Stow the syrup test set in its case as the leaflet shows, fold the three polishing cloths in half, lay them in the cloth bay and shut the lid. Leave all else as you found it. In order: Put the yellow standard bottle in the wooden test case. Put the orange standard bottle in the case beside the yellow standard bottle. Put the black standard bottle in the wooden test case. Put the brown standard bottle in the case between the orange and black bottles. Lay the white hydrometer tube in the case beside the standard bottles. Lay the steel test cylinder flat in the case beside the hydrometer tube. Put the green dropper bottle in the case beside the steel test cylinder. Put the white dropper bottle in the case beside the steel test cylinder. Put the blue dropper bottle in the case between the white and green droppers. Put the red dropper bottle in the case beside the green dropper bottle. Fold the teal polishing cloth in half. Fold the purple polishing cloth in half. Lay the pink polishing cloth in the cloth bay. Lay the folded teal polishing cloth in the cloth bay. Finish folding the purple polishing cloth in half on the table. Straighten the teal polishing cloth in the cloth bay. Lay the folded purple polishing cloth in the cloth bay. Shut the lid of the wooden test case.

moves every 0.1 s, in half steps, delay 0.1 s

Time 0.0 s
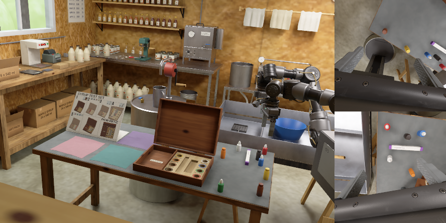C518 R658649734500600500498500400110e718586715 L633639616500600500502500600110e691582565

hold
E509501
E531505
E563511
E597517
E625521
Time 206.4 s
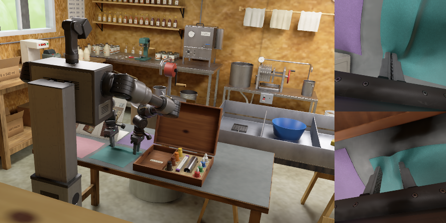C518 R463726711491599504465500406039e514635673 L423726729510599497466500406003e360634735

hold
hold
R500504500500500500494
hold
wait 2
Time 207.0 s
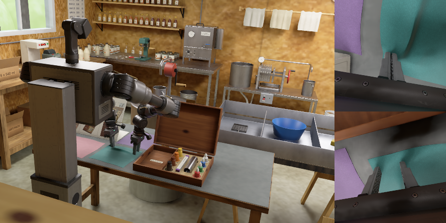C518 R463726711491600504465500406040e514635673 L423726729510599497466500406003e360634735

hold
hold
R500504500500500500495
hold
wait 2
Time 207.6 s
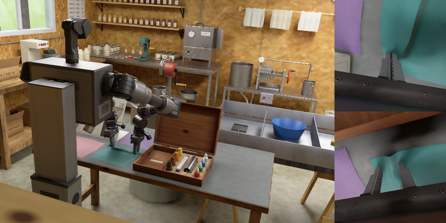C518 R463726711491600504465500406036e514635673 L423726729510599497466500406003e360634735

R500504500501500502495
hold
hold
hold
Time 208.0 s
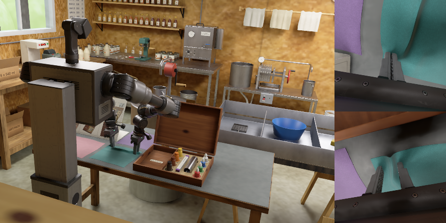C518 R463726711490599504465500406031e514635673 L423726729510599497466500406003e360634735

R500504500500500500494
hold
hold
hold
R500504500500500500495
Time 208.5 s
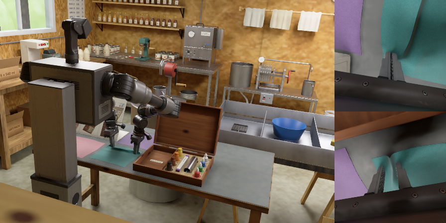C518 R463726711490599504466501406025e514635673 L423726729510599497466500406003e360634735

hold
hold
hold
R500504500500500500495
hold
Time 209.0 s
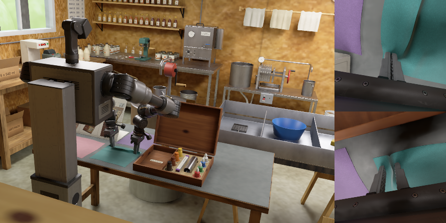C518 R463726711490599504466501406020e514635673 L423726729510599497466500406003e360634735

hold
hold
R500504500498500501495
hold
R500504500500500500500
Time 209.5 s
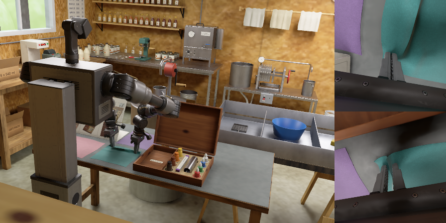C518 R463726711490599504466500406011e514635673 L423726729510599497466500406003e360634735

hold
R500504500500500500496
hold
R500504500500500500497
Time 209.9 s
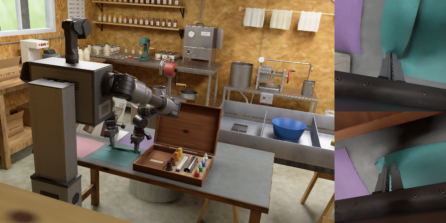C518 R463726711490599504466500406006e514635673 L423726729510599497466500406003e360634735

hold
hold
hold
R500504500500500500497
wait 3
R500502500 L500500500
R500500500 L500498500
R499498498 L499496498
R498494494e506492500 L498496494
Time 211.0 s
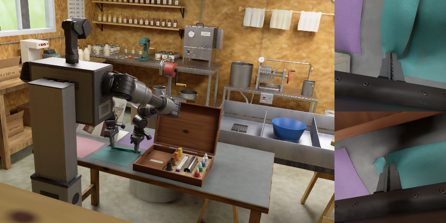C518 R463726711491599504466500406002e514635673 L423726729510599496466500406003e360633735

R497494488501500502500e507492497 L496496489499500498500
R495494483 L494496485
R493498481501500504500 L493498481499500496500
R492498480 L492498480
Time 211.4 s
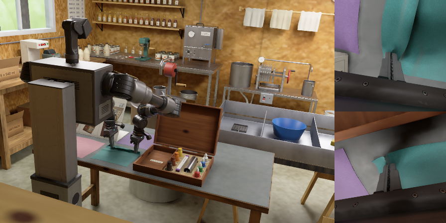C518 R463725710490599504466500406002e515634672 L423725728510599496466500406003e359634736

R493498481 L492500480
R493498481499500503500 L493498481499502498500
R494500485 L494500485
R496500489 L496500491499500498500
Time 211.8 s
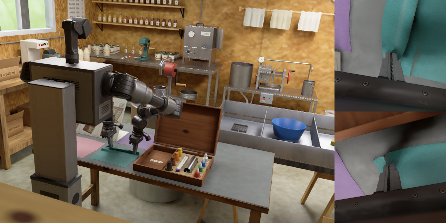C518 R461724705488599505466500406002e517635670 L421725723512599496465500406003e356635736

R498500494501500502500
hold
hold
hold
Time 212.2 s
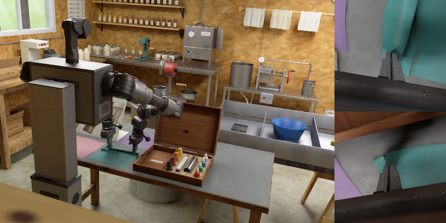C518 R461724704487599505465500406002e518635669 L420725722513599495465500406003e355635736

R500496500 L499494498
R499492498502500499500 L499488496501500497500
R499484496504500499500 L496478495502500495500e487486511
R498478494504500500500 L495472493502500495500
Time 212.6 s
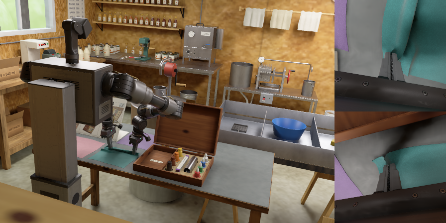C518 R461724704487599505465500406002e518635669 L421724722513599495465500406003e355635736

R498474494504500500500 L494466491503500492500
R497474493506500500500 L494466491503500492500
R496474489506500500500 L494466490504500494500
R493476488506500500500 L492468486504500494500
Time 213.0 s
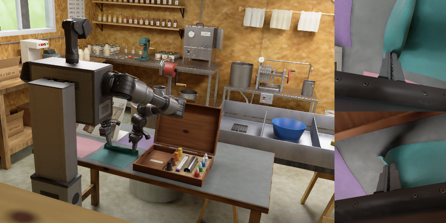C518 R460719703487599509466504406002e520633668 L420717721518598498466505406003e351632739

R493478483508500499500 L490474480507502495500
R493478481510500498500 L489476477507502495500
R491480478510500498500 L490478474509500494500
R489482478508500499500 L488478475509500494500
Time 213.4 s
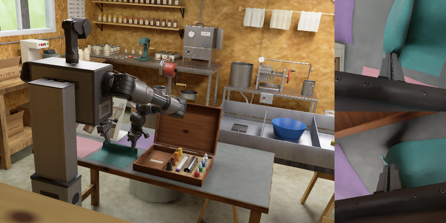C518 R459714700488598515465510407002e522632666 L418712717522598502465509407003e348631740

R490486476508498499500 L487484473509500494500
R490490476510498498500 L487486473509500494500e506488504
R490492474512500497500 L488490468509500494500e516480507
R490494474513500499500 L488492468509502494500e517484504
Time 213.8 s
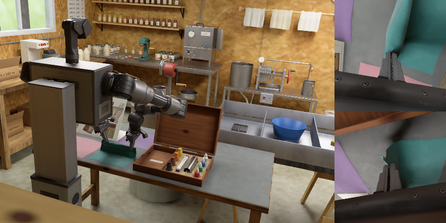C518 R457711695489597521466516407002e523632664 L415708712526596507466516407003e348630740

R490498474511500500500 L485500467509502494500e514500497
R490502474510500498500 L486504469509502494500e517498495
R488506475510500498500 L486510469509500494500e524496495
R488510475510498498500 L487512473509500494500e523502493
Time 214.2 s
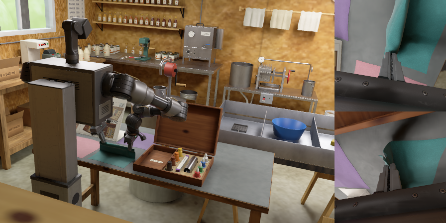C518 R455711690489595528466523409002e523635661 L413708705530595513466523409003e351628741

R490512474510498498500 L486514471509500494500
R490512474510500498500 L488516470507500495500
R490514474509500501500 L487520473507500497500
R489516477509500501500 L489522477507502497500
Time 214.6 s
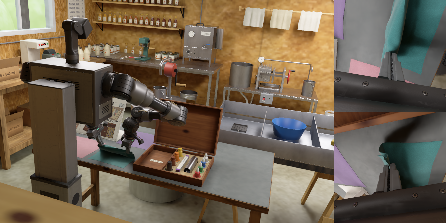C518 R453713685490593535467530410002e523640657 L410710700534592518467530410003e355631739

R491518478509498501500 L489524477507502495500
R489520478508498499500 L489526478507500495500
R488520481507498502500 L490528480507500495500
R491520482507500502500 L491528482505500496500e474540482
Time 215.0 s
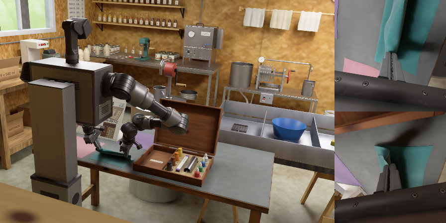C518 R451717680490591539468534412002e525647643 L408715695536591522467535412003e355637735

R494518485 L490528487503502497500e457536489
R496516491504498500500 L490528487500502496500e454524497
R497514497504498500500 L493522492e469508504
R499512498 L497514497
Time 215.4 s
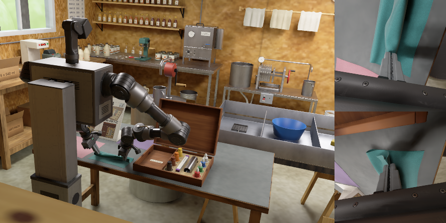C518 R449721677489590542468537413002e525653626 L406721692539589524468537413003e349644733

R502506499503500501500
L500502500
hold
hold
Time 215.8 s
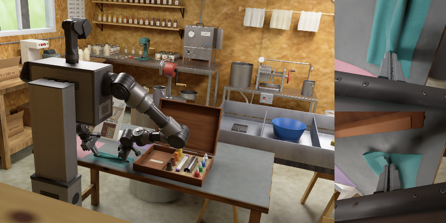C518 R449723676488590543468538413002e524654621 L406723691540589524468538413003e347644733

R500498504 L499500503
R502498506 L500500506
R504498511 L504498509
R505498513 L505498513
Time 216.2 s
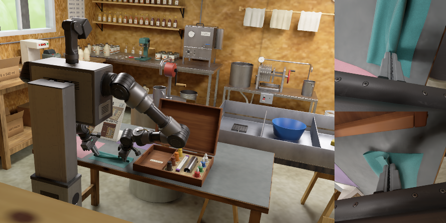C518 R449723677488589543468538413002e524654622 L406723692540589523468537413003e347644733

R504498511 L503498512
R503498507500500500514 L502498510500500500514
R501498504
hold
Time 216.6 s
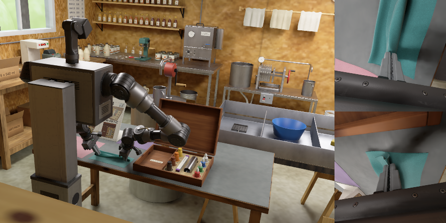C518 R450722679488589543468538413002e525653625 L407722694540589523468537413003e347642734

hold
hold
hold
hold
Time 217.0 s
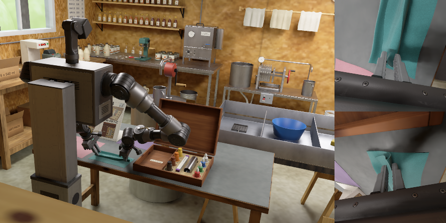C518 R450722679488589543468538413016e525653625 L407722694539589524468537413017e346642734

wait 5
L500500500500500500503
R499494498 L499494498500500500503
R499486496500500500507 L499486496500500500507
R498474494 L498476494
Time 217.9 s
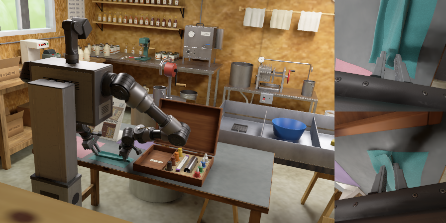C518 R450721679488589543468538413016e525653625 L407721694540589524468537413020e347642734

R495464493498500501513 L497466493500500500510
R495458493 L497458493e543486500
R497456497495500504505e504450619 L496456500496500501505e553460509
R502458506487500505500e497424660 L494458511490500506500e535436529
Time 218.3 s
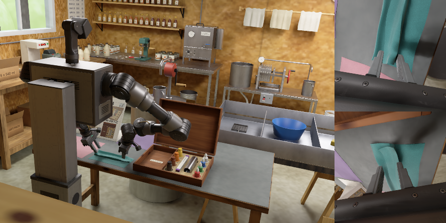C518 R449714678488590543468537413034e526649632 L406714692540589523468537413034e351641734

R515460516481500505504e495402661 L491458521482498509504e503418542
R523460525472500507500e499394618 L486456531475498512500e464416546
R524458527467500509504e509402572 L486454536471500514504
R521456526465500509500 L486454536469500514500
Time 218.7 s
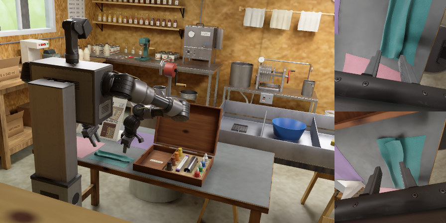C518 R452706681483594531466524409042e526633658 L404706697534593511467523409042e353627741

R518456525468500511500 L489456532469500514500
R515464522473500508500 L491464527475500512500
R510474515481500507500 L495476519483500507500
R505488507 L497488508491500504500
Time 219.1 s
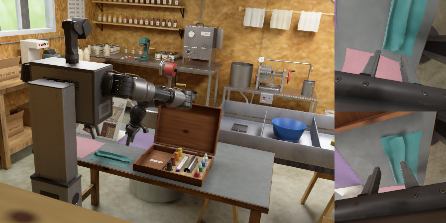C518 R455698686477596513465505406042e529619664 L402698703526596495465504406043e341616747

R501496502 L499496503496500501503
hold
L500500500
hold
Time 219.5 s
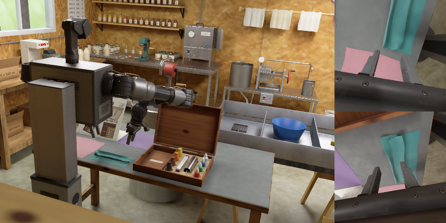C518 R455697686476597509466500406042e530617665 L402697704524597491465500406046e339614747

hold
hold
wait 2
Re498498501 L500502500e501498497
R500502500e497494497 Le499498496
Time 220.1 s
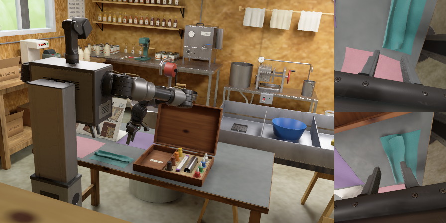C518 R455697687476597509466500406042e530617665 L402697704524597491465500406046e339614748

Re495492493 Le495496493
R500500500e496490491 Le494494491
Re496490489 Le494494491
Re496488491 Le494492491
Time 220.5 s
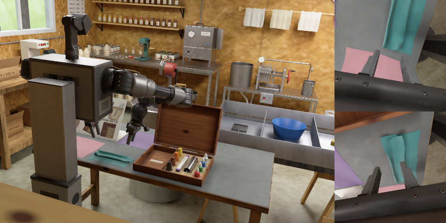C518 R455697687476597509466500406042e529615664 L402697704524597491465500406046e339613747

R500500500e495490493 Le494492491
Re496494495 L498498501e496494495
Le499498496
hold
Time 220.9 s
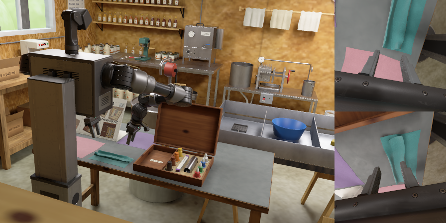C518 R455697687476597509466500406042e529613662 L402697704524597491465500406046e338611745

hold
hold
R500502500499500498500 L502502499
R500506500 L504508500501500502497
R499514503497500497500 L507516502501500504500
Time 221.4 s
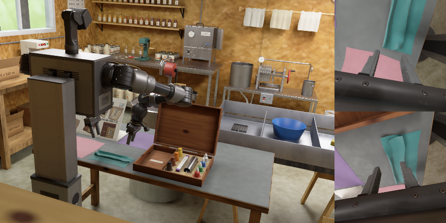C518 R455697687476597509466500406042e529613662 L402697704524597491465500406046e338612745

R500522504496500495497 L512522502502500506496
R500530504495500493500 L516528502501500508500
R500536506495500493500 L518534502501500508500
R498538507495500493500 L518538502501500508500
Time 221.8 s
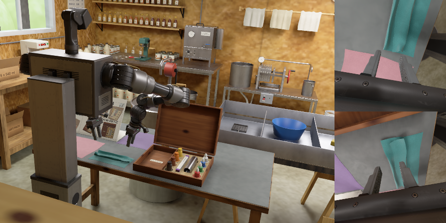C518 R455702687479598506466499406039e526615664 L405702704520598492465499406041e342614744

R499540509496500491497 L519542503502500510496
R498540507496500491500 L519542505502500510500
R498540507494500491500 L520540503504500509500
R500540506494500491500 L520538503503500507500
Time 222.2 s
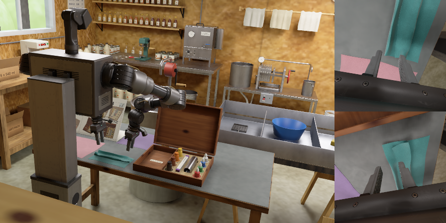C518 R455710689485599503465498406036e521620668 L408711705514599493465498406037e350618741

R500536506494500491497 L519536503501500508497
R500532504 L514534503501500508500
R500528504499500496500 L512528502
R499524503499500496500 L507522502501500504500
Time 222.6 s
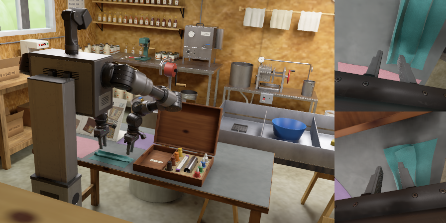C518 R455717690489599500465496406033e516624671 L412718706508599494466497406034e357622737

R498518501 L504518500
R500514500 L500516500
R500514500 L500514500
R500514500 L500514500
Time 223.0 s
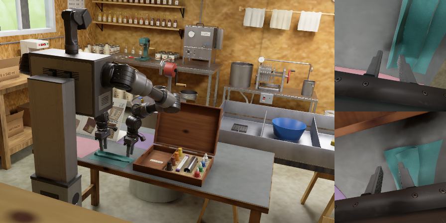C518 R455721691491600499465496406033e514626671 L413721706507600494466497406034e359624735

R500514500 L500514500e503502497
R500514500 L499514498
R500512500 L500512500
R500512500 L500510500
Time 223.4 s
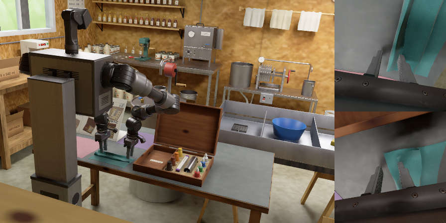C518 R455724691491600499465496406033e513628671 L413724706507600494466497406034e360625734

R500508500 L500508500
R499506498 L500506500
L500504500
R500502500
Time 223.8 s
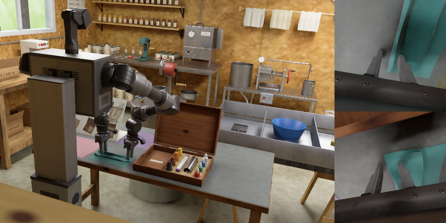C518 R455726691491600499465496406033e513629670 L413726706507600494466497406034e360626733

hold
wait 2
R499502498500500500496 L499502498500500500496
R499502496500500500492 L499502496500500500492
R498500494 L498502494
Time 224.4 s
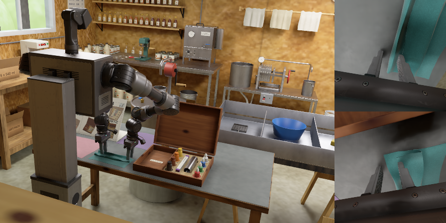C518 R455726690491600499465496406031e513629670 L413726705507600494466497406026e360626733

R499500496502500499495 L499502496502500499496
R499502496 L498502494
R499502496500500500496 L498502494500500500496
R498502494 L498502494
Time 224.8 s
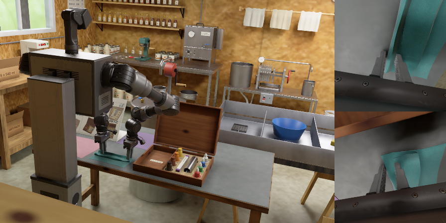C518 R455726690491600500465497406017e513629670 L412726704507600494466497406018e360627733

R498502494500500500496 L499502496500500500495
R498502494 L498502494
R498502494500500500496 L498502494500500500497
R498502494 L498502494
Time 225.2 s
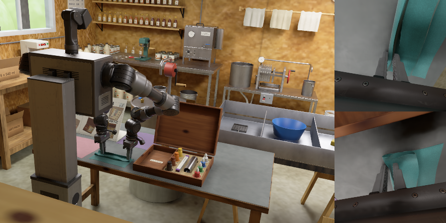C518 R454726689491600500465497406009e513629670 L412726704507600494466497406010e360627733

R498502494500500500497 L496502495500500500496
R497502493 L496502495
R499502492500500500497 L495502493500500500497
hold
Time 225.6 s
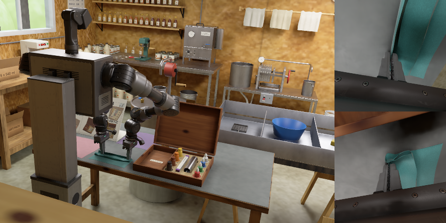C518 R454726688491600500465497406002e513630669 L412726703507600494466497406003e359627733

hold
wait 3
R501498497 L497500499
R500494496 L497496497502500499500
R500488494503500501500 L497490497501500497500
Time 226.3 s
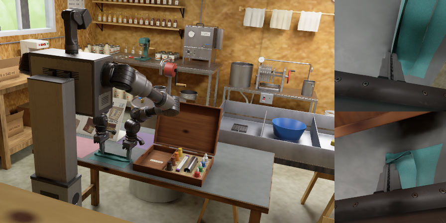C518 R454725687491600500466497406002e513630669 L412725702507600494466497406003e359627733

R498484494e511488500 L496484495501500497500
R497478493503500503500 L496478495503500497500
R497474493505500502500 L496476495503500497500
R497472488 L497472493502500495500
